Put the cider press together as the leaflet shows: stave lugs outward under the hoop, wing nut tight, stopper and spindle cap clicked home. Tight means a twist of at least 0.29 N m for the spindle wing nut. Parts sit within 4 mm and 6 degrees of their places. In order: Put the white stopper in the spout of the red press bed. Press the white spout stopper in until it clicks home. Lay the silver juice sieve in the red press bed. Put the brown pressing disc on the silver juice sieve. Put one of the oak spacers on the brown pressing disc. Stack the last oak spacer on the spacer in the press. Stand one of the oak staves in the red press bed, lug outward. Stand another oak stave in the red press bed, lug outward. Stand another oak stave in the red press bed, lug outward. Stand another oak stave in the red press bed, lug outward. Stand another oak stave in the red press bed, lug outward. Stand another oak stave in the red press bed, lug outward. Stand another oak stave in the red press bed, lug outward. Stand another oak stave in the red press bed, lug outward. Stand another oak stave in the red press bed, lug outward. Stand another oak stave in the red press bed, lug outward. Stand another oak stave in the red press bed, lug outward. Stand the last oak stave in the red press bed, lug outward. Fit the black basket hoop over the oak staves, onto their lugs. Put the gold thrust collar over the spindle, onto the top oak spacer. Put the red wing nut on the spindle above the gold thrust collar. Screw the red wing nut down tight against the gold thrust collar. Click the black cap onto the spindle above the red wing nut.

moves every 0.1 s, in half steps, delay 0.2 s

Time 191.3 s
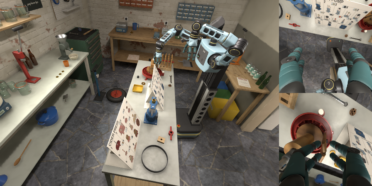C542 R562695608500600502533502406021t519481631i519519631m481519631r481481631e616622660 L606625509500600500496500600112t519566631i519434631m481434631r481566631e672591477

R525460539500408500500
R530472548499388498500
R532482553499378498500e530506552
R532486553499372498500
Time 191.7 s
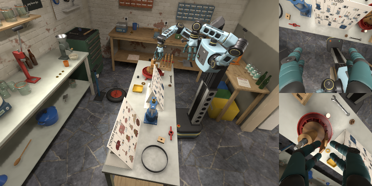C542 R565685612499600502561502421021t519482631i519519631m481519631r481481631e619620665 L606625509500600500496500600112t519566631i519434631m481434631r481566631e672591477

R534490552500370500500
R534492552502368499500
R534494552502368499500
R532498553501370497500e532518544
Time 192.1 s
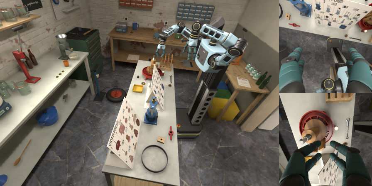C542 R570682621499600500599501486021t519482631i519519631m481519631r481481631e624621675 L606625509500600500496500600112t519566631i519434631m481434631r481566631e672591477

R533498551499370498500e536516543
R534500552501370497500
R534500552502368499500
R534502552502368499500
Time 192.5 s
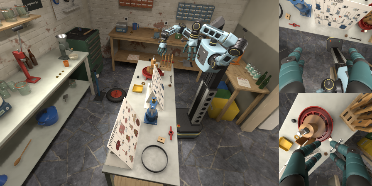C542 R575682630499600500579501562021t519482631i519519631m481519631r481481631e631625684 L606625509500600500496500600112t519566631i519434631m481434631r481566631e672591477

R531506551500370500500
R533508551501370497500e540522532
R533512551502370499500e541520529
R533516551502368499500e542522528
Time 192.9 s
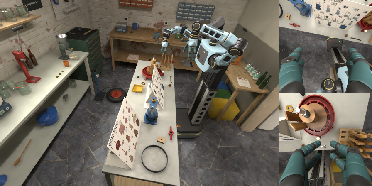C542 R582682641499600499499501600021t519482631i519519631m481519631r481481631e640631693 L606625509500600500496500600112t519566631i519434631m481434631r481566631e672591477

R533524551502370499500e545530529
R533536551502376499500e543528524
R529556546502386499500
R525574539500402500500
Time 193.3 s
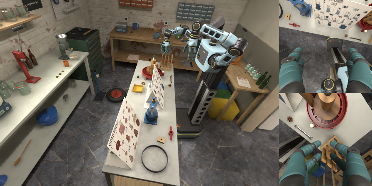C542 R587685649500600500435500576021t519482631i519519631m481519631r481481631e646634697 L606625509500600500496500600112t519566631i519434631m481434631r481566631e672591477

R518580524500434500500
R510570511500466500500
R505544502
R502520499
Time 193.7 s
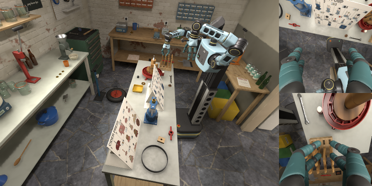C542 R591697656500600500403500524021t519482631i519519631m481519631r481481631e653640701 L606625509500600500496500600112t519566631i519434631m481434631r481566631e672591477

hold
hold
hold
hold
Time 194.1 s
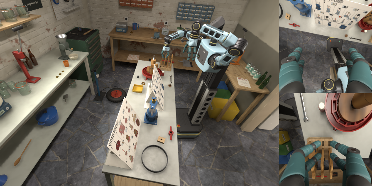C542 R591703657500600500402500519021t519482631i519519631m481519631r481481631e654641701 L606625509500600500496500600112t519566631i519434631m481434631r481566631e672591477

hold
R501498497
hold
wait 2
B499499500
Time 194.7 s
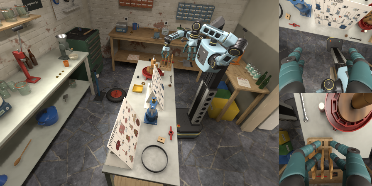C542 R591703657500600500402500519021t519482631i519519631m481519631r481481631e653641701 L606625509500600500496500600112t519566631i519434631m481434631r481566631e672591477

B492495499
B480486498
B468479497
B464476497
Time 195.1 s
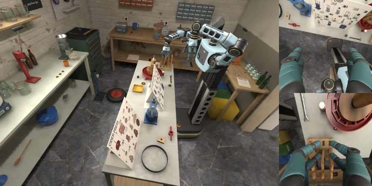C542 R592703657500600500402500520021t519482631i519519631m481519631r481481631e655641702 L606625510501600500496500600112t519566631i519434631m481434631r481566631e673591478

B468479497
B479486498
hold
hold
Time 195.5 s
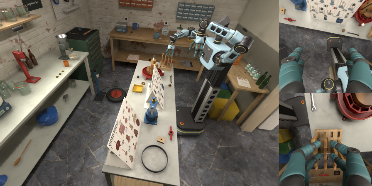C542 R611702671499600499402499521021t519482631i519519631m481519631r481481631e671641713 L625623524499600499497501600112t519566631i519434631m481434631r481566631e687591489

hold
hold
hold
hold
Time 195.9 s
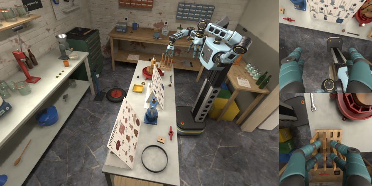C542 R607703668500600500402500520021t519482631i519519631m481519631r481481631e670641713 L619626520501600500497500600112t519566631i519434631m481434631r481566631e687591489

hold
hold
hold
hold
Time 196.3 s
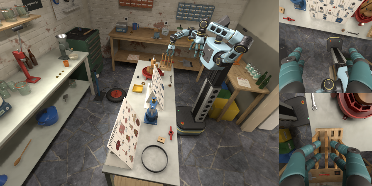C542 R609703670499600500402499521021t519482631i519519631m481519631r481481631e671641713 L622624523500600500497500600112t519566631i519434631m481434631r481566631e687591489

hold
hold
R503512492
R499526485500498500500
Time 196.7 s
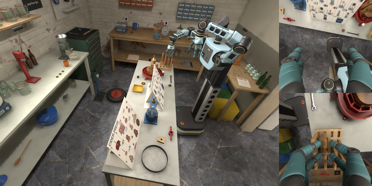C542 R608703669500600500402500521021t519482631i519519631m481519631r481481631e671641713 L621625522500600500497500600112t519566631i519434631m481434631r481566631e687591489

R497524484
hold
R503502496
hold
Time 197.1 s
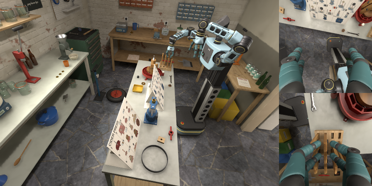C542 R607706667500600500402500520021t519482631i519519631m481519631r481481631e669641712 L621625522500600500497500600112t519566631i519434631m481434631r481566631e687591489

hold
hold
hold
hold
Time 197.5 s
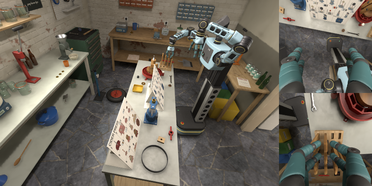C542 R608706667500600500402500520021t519482631i519519631m481519631r481481631e669641712 L622624522500600500497500600112t519566631i519434631m481434631r481566631e687591489

R504512507
R507528514
R507540514
R504542509
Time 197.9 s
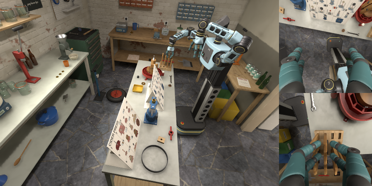C542 R608709668500600500402500520021t519482631i519519631m481519631r481481631e670642713 L621625522500600500497500600112t519566631i519434631m481434631r481566631e687591489

R502528504500500500500 L502500499
hold
R502502499
R504500498500500500500
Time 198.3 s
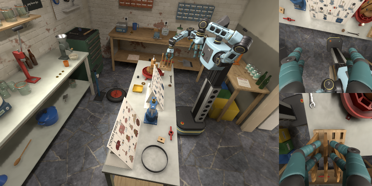C542 R608714670500600500402500520021t519482631i519519631m481519631r481481631e670643713 L621625522500600500497500600112t519566631i519434631m481434631r481566631e687591489

hold
hold
R502498499
Rt500506500i500495500m500494500r500505500
hold
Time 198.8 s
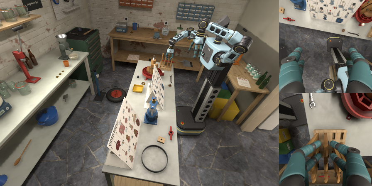C542 R609715670500600500402500520021t519482631i519519631m481519631r481481631e670643713 L621625522500600500497500600112t519566631i519434631m481434631r481566631e687591489

Rt500506500m500494500r500505500
Rt500506500i500495500m500494500r500505500
Rt500506500i500495500m500494500r500505500
Rt500501499i500501500m500499499r500502500
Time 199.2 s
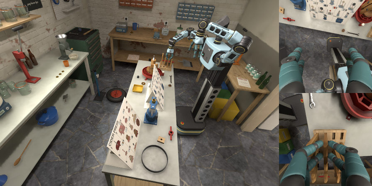C542 R608714670500600500402500520010t519488632i519514631m481513632r481486631e670643713 L621625522500600500497500600112t519566631i519434631m481434631r481566631e687591489

Rt500504498i500495498m500494497r500505498
Rt500507496i500489495m500489495r500510495
Rt500509496i500485494m500485494r500513494
Rm500486494
R502486499
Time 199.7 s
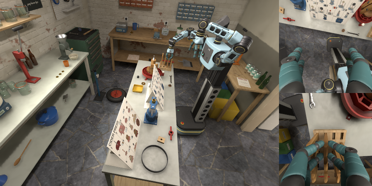C542 R608714670500600500402500520007t519490631i519513631m481511631r481488631e670643713 L621625522500600500497500600112t519566631i519434631m481434631r481566631e687591489

R502466499
R498442492500514500500
R489426478500540500500
R479422461502572499500
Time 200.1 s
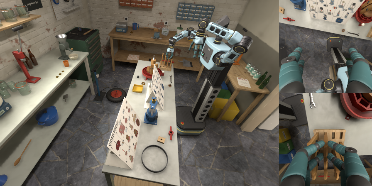C542 R608710669500600500402500522006t519490631i519513631m481511631r481488631e670642713 L621625522500600500497500600112t519566631i519434631m481434631r481566631e687591489

R471426445502602499500e447462475
R466434436500620500500e438458466
R463436434500628500500
R463436434500630500500
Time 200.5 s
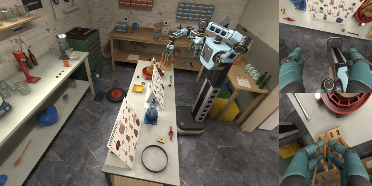C542 R603697661501600500428500569006t519490631i519512631m481511631r481488631e662637709 L621625522500600500497500600112t519566631i519434631m481434631r481566631e687591489

R465438433498630501500
R464438431498630501500e447458451
R464438431498632501500e448454445
R462436432501632502500
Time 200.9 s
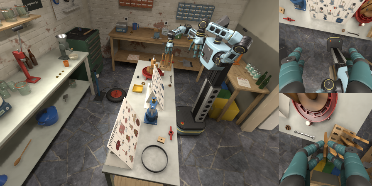C542 R596686649501600499500501600006t519490631i519512631m481511631r481488631e652630702 L621625522500600500497500600112t519566631i519434631m481434631r481566631e687591489

R462436432501632502500
R464438431501630502500
R465436433498630501500e464456431
R465438433498632501500e468454426
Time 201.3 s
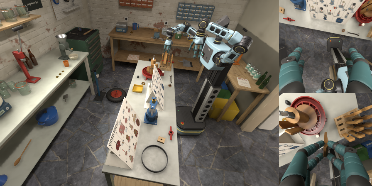C542 R590676639500600499565500576006t519490631i519512631m481511631r481488631e646624694 L621625522500600500497500600112t519566631i519434631m481434631r481566631e687591489

R463436434499632503500
R463438434501630502500
R465440437501624502500
R470448443500610500500
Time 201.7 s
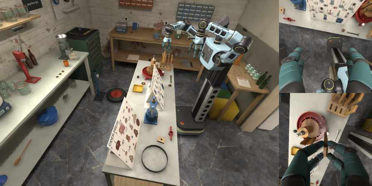C542 R582663625499600500600501495006t519490631i519512631m481511631r481488631e639614677 L621625522500600500497500600112t519566631i519434631m481434631r481566631e687591489

R478458455499586503500
R487474473499558503500
R496486488
hold
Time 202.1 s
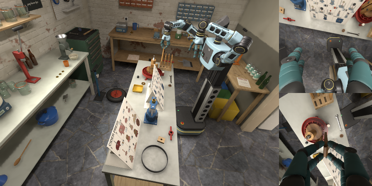C542 R577656617499600500584501445006t519490631i519512631m481511631r481488631e636611667 L621625522500600500497500600112t519566631i519434631m481434631r481566631e687591489

hold
hold
hold
hold
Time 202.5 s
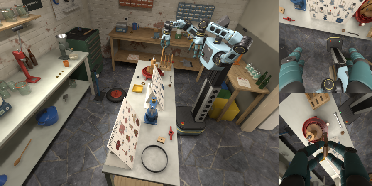C542 R577655616499600500579501438006t519490631i519512631m481511631r481488631e636610665 L621625522500600500497500600112t519566631i519434631m481434631r481566631e687591489

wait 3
R504500503
hold
R504500503
hold
hold
R497514499499496498500
R493534495498492496500
R490568494
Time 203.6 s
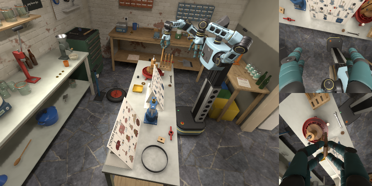C542 R577655616499600500579501439006t519490631i519512631m481511631r481488631e636610665 L621625522500600500497500600112t519566631i519434631m481434631r481566631e687591489

R490594498
R492610502e483534506
R492612502
R492606502
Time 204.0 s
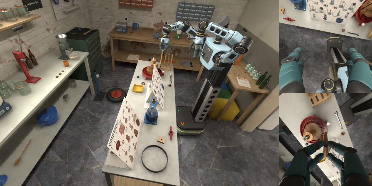C542 R575668615501600499581499441006t519490631i519512631m481511631r481488631e633616665 L621625522500600500497500600112t519566631i519434631m481434631r481566631e687591489

R492596502
R492580502t499507497
R495562503
R499536503
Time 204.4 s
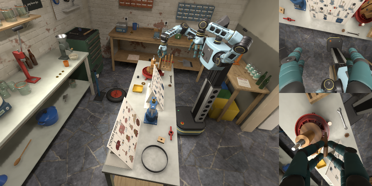C542 R573685615501600500581499442006t519490631i519512631m481511631r481488631e630621665 L621625522500600500497500600112t519566631i519434631m481434631r481566631e687591489

R501516502
R503502501
hold
hold
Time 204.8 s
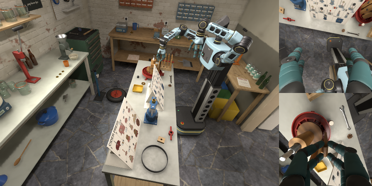C542 R572694615501600499581499442006t518490631i519512631m481511631r481488631e629625665 L621625522500600500497500600112t519566631i519434631m481434631r481566631e687591489

hold
hold
R501500502
R498504501
R498506501499498503500
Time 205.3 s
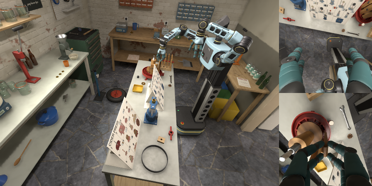C542 R572694615500600499581499441006t518490631i519512631m481511631r481488631e629625665 L621625522500600500497500600112t519566631i519434631m481434631r481566631e687591489

R496508502
R496510502
R498512501
R501512502
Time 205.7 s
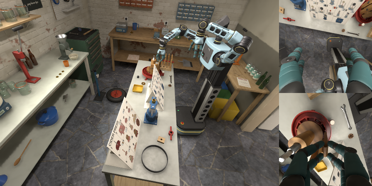C542 R571695615499600499582500442006t518490631i519512631m481511631r481488631e629626665 L621625522500600500497500600112t519566631i519434631m481434631r481566631e687591489

R503512501i500486493r500513494
R503512501
R503512501
R504512503
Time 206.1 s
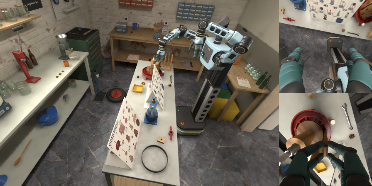C542 R570697615499600499582500442006t518490631i519512631m481511631r481488631e628627665 L621625522500600500497500600112t519566631i519434631m481434631r481566631e687591489

R504512503
R503512501
R503512501
R503512501
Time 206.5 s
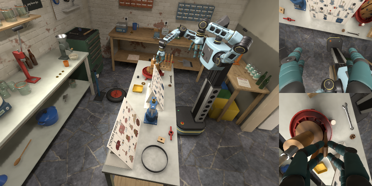C542 R570700615499600499582500442006t518490631i519512630m481511631r481488631e628628665 L621625522500600500497500600112t519566631i519434631m481434631r481566631e687591489

R503512501
R503512501
R503512501
R503512501
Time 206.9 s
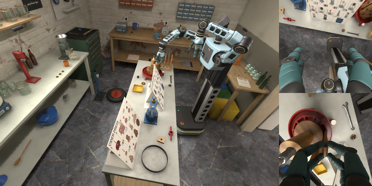C542 R570702615499600499582500442006t518490631i519512630m481511631r481488631e628629665 L621625522500600500497500600112t519566631i519434631m481434631r481566631e687591489

R504512503
R504510503
hold
hold
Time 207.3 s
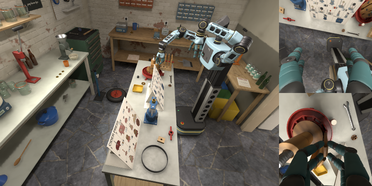C542 R570705615499600499582500442006t518490631i519512630m481511631r481488631e627630664 L621625522500600500497500600112t519566631i519434631m481434631r481566631e687591489

R503500501
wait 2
Rt500503499i500493497m500493497r500507497
Rt500500501i500500501m500499500r500500501
Rt500498500i500502500m500502500r500498500
Rt500496500i500504500m500504500r500496500
Rt500493499i500506499m500507499r500494499
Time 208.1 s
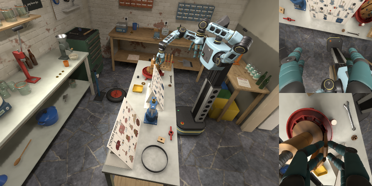C542 R571705615499600499582500442009t519489632i519514631m481512631r481487631e627630664 L621625522500600500497500600112t519566631i519434631m481434631r481566631e687591489

Rt500493500i500506500m500506500r500494500
Rt500496500i500502500m500504500r500497500
hold
R503484501
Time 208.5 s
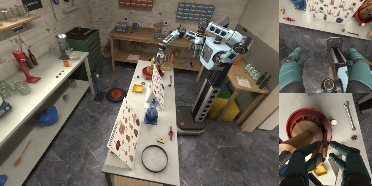C542 R571705615499600499582500442021t519482631i519519631m481518631r481481631e627630664 L621625522500600500497500600112t519566631i519434631m481434631r481566631e687591489

R503460501
R504440503500496500500
R508434507500488500500
R518442518500466500500
